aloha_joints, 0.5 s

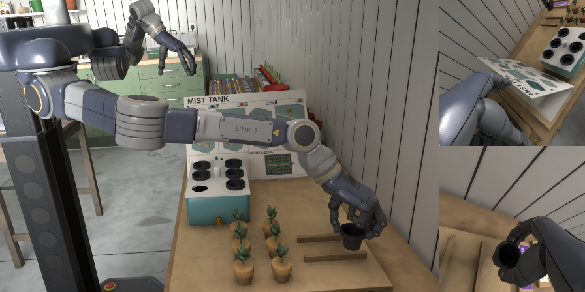R joints 34 84 -101 38 75 -46 33, 725 -377 110, 0 -1 -100, 94 -33 1, 46, tips 15 16 124, 24 77 126, 7 77 125, -10 42 56, -22 41 51. L joints 87 94 -36 130 114 -93 29, 300 226 360, 0 0 -100, -92 40 0, 96, tips 15 12 123, 21 -106 124, 4 -106 125, -13 -107 122, -28 -104 102. Torso joints 562. Base. Camera 477 -1002 560, -3 93 -37, 100 1 -6
[1.525, 1.643, -0.624, 2.269, 1.987, -1.629, 0.507, 1.00, 0.015, 0.012, 0.123, 0.021, -0.106, 0.124, 0.004, -0.106, 0.125, -0.013, -0.107, 0.122, -0.028, -0.104, 0.102, 0.593, 1.473, -1.758, 0.666, 1.305, -0.799, 0.585, 0.48, 0.015, 0.016, 0.124, 0.024, 0.077, 0.126, 0.007, 0.077, 0.125, -0.010, 0.042, 0.056, -0.022, 0.041, 0.051, 0.562, 0.000, 0.000, 0.000]

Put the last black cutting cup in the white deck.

[1.525, 1.643, -0.627, 2.269, 1.984, -1.628, 0.506, 1.00, 0.015, 0.012, 0.123, 0.021, -0.106, 0.124, 0.004, -0.106, 0.125, -0.013, -0.107, 0.122, -0.028, -0.104, 0.102, 0.825, 1.630, -1.821, 1.338, 1.097, -0.968, 1.105, 0.33, 0.015, 0.027, 0.123, 0.024, 0.071, 0.125, 0.007, 0.071, 0.124, -0.010, 0.042, 0.056, -0.021, 0.041, 0.051, 0.562, 0.000, 0.000, 0.000]
